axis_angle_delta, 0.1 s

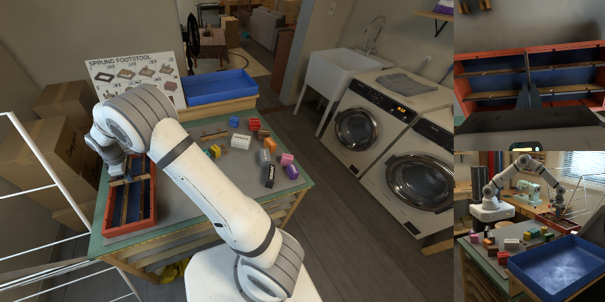R 527 384 93, 0 -2 -100, -100 2 0, 4. Base. Camera 0 126 715, 65 -20 -73, -30 -95 0

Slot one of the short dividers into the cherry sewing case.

position: 0.2 0.0 -0.2; gripper: 0.0
base: 0.0 0.0 0.0
